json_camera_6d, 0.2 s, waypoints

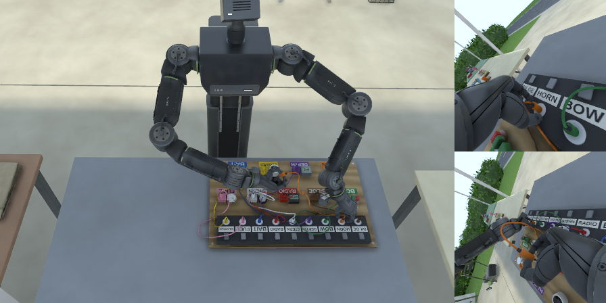R 209 83 1456, 74 -50 45, 51 85 10, 3, tips 15 27 90, 15 48 91, 5 37 56, -8 35 50, -18 34 45. L 454 262 1542, -1 65 76, -87 -38 31, 15, tips 13 -20 104, 13 -59 105, 5 -36 62, -8 -34 53, -18 -32 49. Base. Camera 1436, 3 -61 -79
{"right": {"position": [0.209, 0.083, 1.456], "rotation": [0.435, -0.154, -0.887, 0.515, 0.851, 0.105], "gripper": 0.003, "thumb": [0.015, 0.027, 0.090], "index": [0.015, 0.048, 0.091], "middle": [0.005, 0.037, 0.056], "ring": [-0.008, 0.035, 0.050], "little": [-0.018, 0.034, 0.045]}, "left": {"position": [0.454, 0.262, 1.542], "rotation": [-0.495, 0.654, -0.572, -0.869, -0.383, 0.313], "gripper": 0.015, "thumb": [0.013, -0.020, 0.104], "index": [0.013, -0.059, 0.105], "middle": [0.005, -0.036, 0.062], "ring": [-0.008, -0.034, 0.053], "little": [-0.018, -0.032, 0.049]}, "base": [0.000, 0.000, 0.000]}

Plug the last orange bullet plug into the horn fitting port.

{"right": {"position": [0.209, 0.083, 1.456], "rotation": [0.434, -0.155, -0.888, 0.516, 0.851, 0.104], "gripper": 0.000, "thumb": [0.015, 0.031, 0.089], "index": [0.015, 0.044, 0.090], "middle": [0.005, 0.037, 0.056], "ring": [-0.008, 0.035, 0.049], "little": [-0.018, 0.034, 0.045]}, "left": {"position": [0.455, 0.263, 1.543], "rotation": [-0.495, 0.655, -0.572, -0.869, -0.384, 0.312], "gripper": 0.016, "thumb": [0.013, -0.019, 0.105], "index": [0.013, -0.059, 0.105], "middle": [0.005, -0.037, 0.064], "ring": [-0.008, -0.034, 0.054], "little": [-0.018, -0.033, 0.050]}, "base": [0.000, 0.001, -0.001]}
